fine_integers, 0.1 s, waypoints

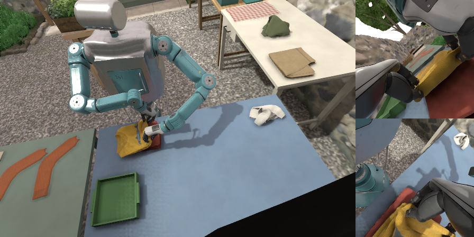R 296 84 95, 8 -43 -90, -16 88 -44, 2, tips 15 31 125, 22 48 125, 4 49 125. L 429 111 95, 10 -43 -90, -21 87 -44, 3, tips 15 -33 125, 22 -51 126, 3 -50 127. Base. Camera 925 391 938, -60 -11 -80, -2 99 -12
29630,8400,9512,-2735,30079,-6968,211,1476,3148,12509,2165,4819,12500,362,4898,12522,42888,11066,9494,-3571,29942,-6921,297,1480,-3288,12508,2185,-5136,12569,334,-5035,12685,0,0,0

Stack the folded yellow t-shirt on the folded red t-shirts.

29365,9876,8149,-2716,29969,-7241,0,1953,6981,10791,1753,2508,11228,477,3831,11924,42661,12582,8153,-3533,29819,-7196,0,1945,-7081,10774,1856,-2919,11448,543,-3522,11784,-8,68,2
